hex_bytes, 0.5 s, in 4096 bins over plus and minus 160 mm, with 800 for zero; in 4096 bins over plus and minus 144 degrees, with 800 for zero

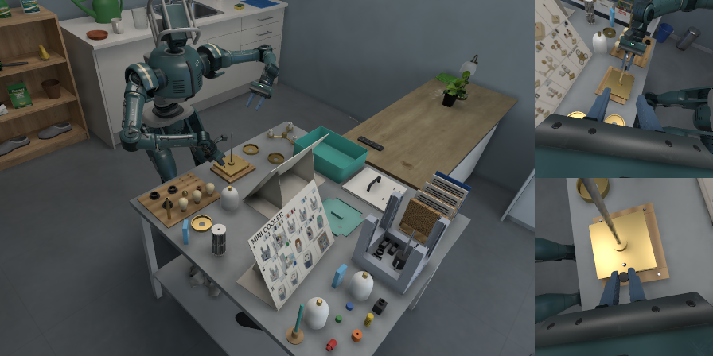R -145 1115 1461, 33 86 38, 74 2 -67, 16. L -4 905 1659, -41 64 -64, -84 0 54, 45. Base. Camera 1193, 5 63 77, 100 -8 0

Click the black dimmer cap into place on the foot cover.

847802827800800800FF3800800800800800800967800800800
